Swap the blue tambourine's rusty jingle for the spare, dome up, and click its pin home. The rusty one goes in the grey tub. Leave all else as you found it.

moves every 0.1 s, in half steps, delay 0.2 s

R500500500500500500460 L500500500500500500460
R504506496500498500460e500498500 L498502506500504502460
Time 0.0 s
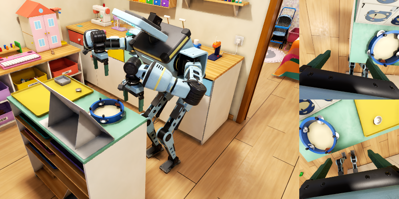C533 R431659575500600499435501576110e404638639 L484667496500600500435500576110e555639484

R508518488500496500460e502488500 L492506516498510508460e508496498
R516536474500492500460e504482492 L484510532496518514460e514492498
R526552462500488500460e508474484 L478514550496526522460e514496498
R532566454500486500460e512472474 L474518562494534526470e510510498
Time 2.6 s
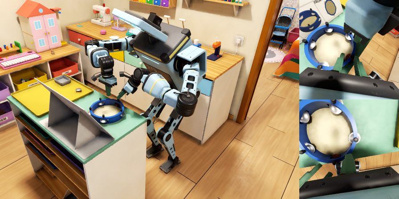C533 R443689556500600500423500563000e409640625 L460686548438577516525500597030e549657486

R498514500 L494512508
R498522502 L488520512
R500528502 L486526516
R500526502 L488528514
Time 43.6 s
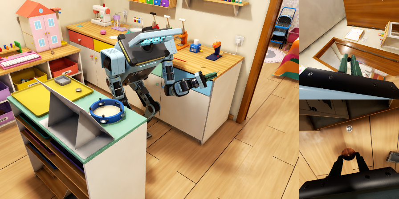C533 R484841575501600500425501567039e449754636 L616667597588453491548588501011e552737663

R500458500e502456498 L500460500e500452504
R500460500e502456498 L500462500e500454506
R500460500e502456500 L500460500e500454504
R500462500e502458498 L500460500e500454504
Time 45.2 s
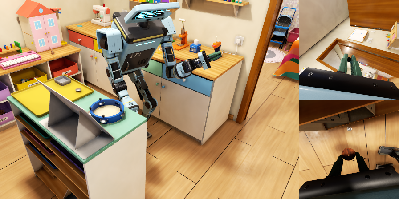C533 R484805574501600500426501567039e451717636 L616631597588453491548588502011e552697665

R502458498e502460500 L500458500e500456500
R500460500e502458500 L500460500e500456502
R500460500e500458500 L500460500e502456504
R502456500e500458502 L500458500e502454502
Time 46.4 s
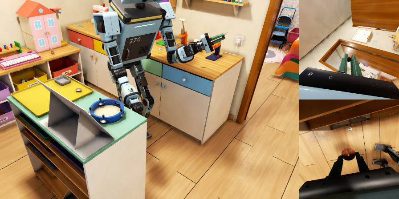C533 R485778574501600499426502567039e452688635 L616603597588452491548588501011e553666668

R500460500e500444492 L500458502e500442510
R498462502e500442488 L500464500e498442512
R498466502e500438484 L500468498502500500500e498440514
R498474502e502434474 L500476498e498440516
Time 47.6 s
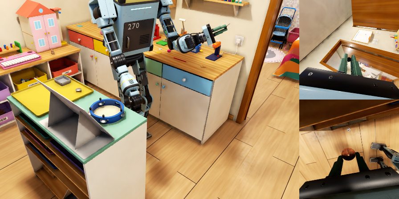C533 R484765576500600500426500567039e452664629 L617592596588454491547588502011e553643672

R504494498
R506482496500498498500
R510464492500494496500
R518438486500490496500
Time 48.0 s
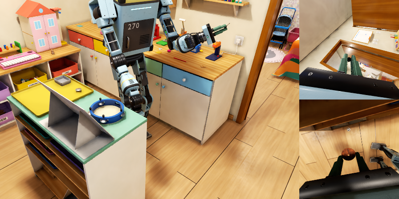C533 R484763575500600500425500566039e452664630 L617591596588454491547588502011e552643672

R524416482500488494500
R528404480498488492500
R528400480498486492500
R530398480500486492500 L500498500
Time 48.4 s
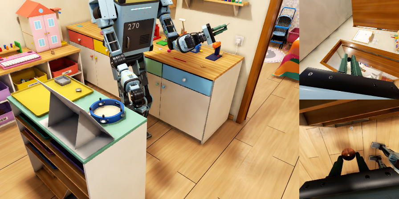C533 R489747572505600500420504560039e451667637 L616591596588453491547588502011e553643672

R530398478500486492500
R526398476498488494500
R520398472496490494500
R508402464490496494500
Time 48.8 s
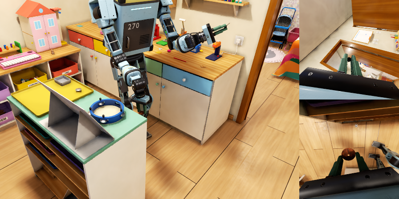C533 R495725567511599499415510551039e454666637 L617591596588453491547588502011e553643672

R496404454484502494500
R486408450478506496500
R482408446476508496500
R482406444476508496500
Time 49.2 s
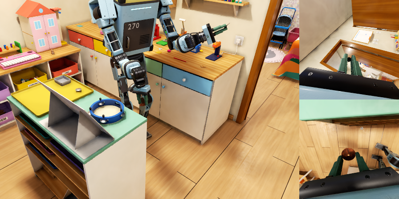C533 R495703558515598488415519550039e455665634 L616591596588453491547588502011e553643672

R480406442476510498500
R476412446476510498500
R468418452476510498500e486496476
R446438464478512502500
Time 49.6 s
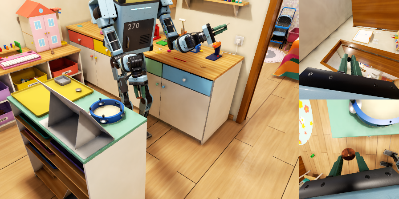C533 R490683546516594469419530551039e455663629 L617591596588453491547588502011e553643672

R426458476478516506500
R406478488480518510500
R394490495480518512500
R388494499480520512500
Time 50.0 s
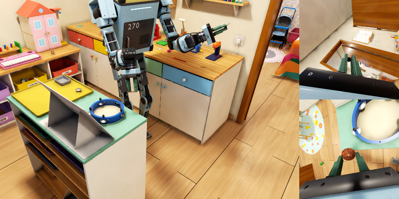C533 R475673541508588453424536554039e448665629 L617591596588453491547588502011e553643672

R388494499482520512500
R388492499482520512500
R388494499480520512500
R388494501480520512500e440512532
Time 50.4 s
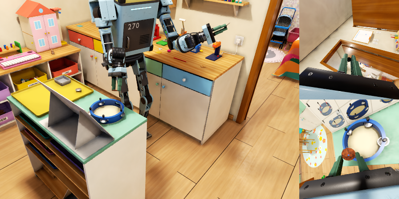C533 R450672541493580441429538559039e436670635 L616591596588453491547588502011e553643672

R390494503484518512500e442510532
R394498513488516510500e446508536
R400504526492512506500
R404510538
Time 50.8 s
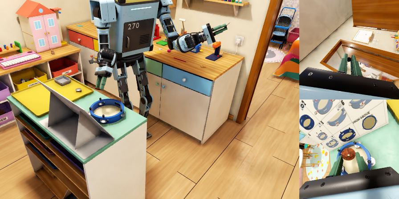C533 R429670541480572433433540563039e426672641 L616591597588453491547588502011e553643672

R406514548502502500500
R410518556506500498500
R412518556506498498500
R412520556506498498500e442486562
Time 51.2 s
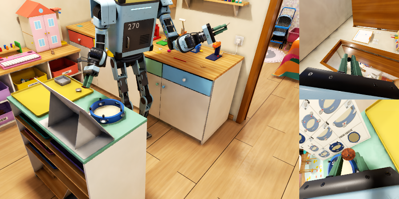C533 R406673552477571434435540565039e411673655 L616591597588453491547588502011e553643672

R410520556508500498500
R410518556508500498500
R414518558508498498500
R422518564512498496500
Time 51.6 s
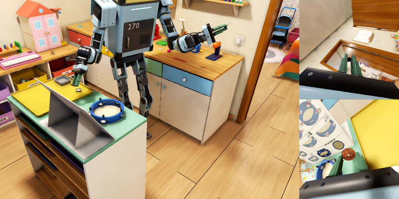C533 R386677564479575437435537566039e400669669 L616591596588453491547588502011e553643672

R430516572518496496500
R444512582524494494500
R454510590530492492500
R458510594534490492500
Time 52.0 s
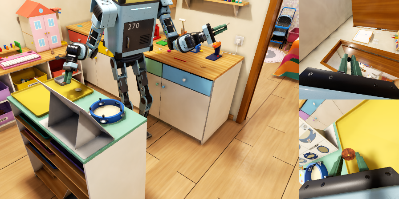C533 R371681580483583447434531569039e390663681 L616591596588453491547588502011e553643672

R460510596536490492500
R460510598536492492500
R460510600536492492500
R460508600536490490500
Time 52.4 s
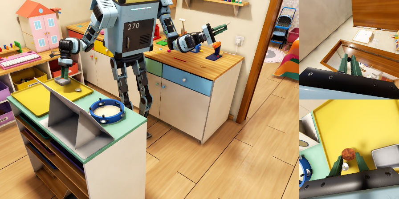C533 R362683601491595469430517570039e381653690 L616591596588453491547588502011e553643672

R462506594536492490500
R466506580530492494500
R474504562522494496500
R486502538514496496500
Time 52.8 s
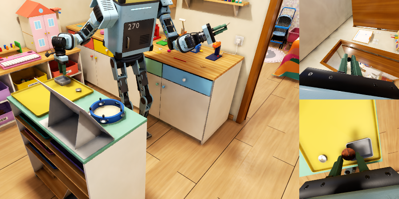C533 R354684620499600493426504567039e375644698 L616591597588453491547588502011e553643672

R494500516
R498500504502500500500
hold
hold
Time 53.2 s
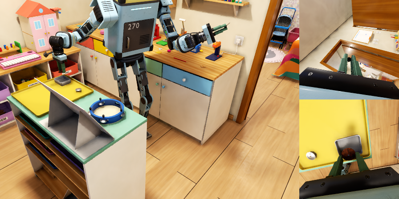C533 R351685626500600500425501566039e374641699 L616591596588453491547588502011e553643672

R498508500
R498518500
R498532502
R498542504
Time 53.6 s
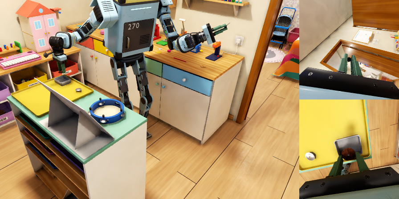C533 R351686626500600500425500566039e374642699 L616591596588453491547588502011e553643672

R498548504
R498548502
R498544500
R500540500
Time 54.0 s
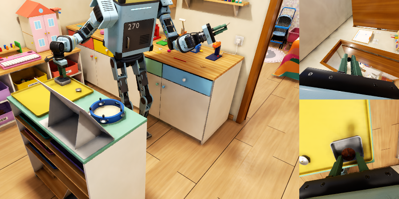C533 R351696626501600500425500566039e377644699 L616591597588453491547588502011e553643672

R500530500
R500522500
R500514500
R500508500500500500515
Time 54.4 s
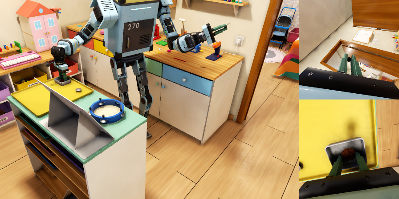C533 R351703626500600500425500566039e379646699 L616591596588453491547588502011e553643672

R500502500500500500508
hold
hold
hold
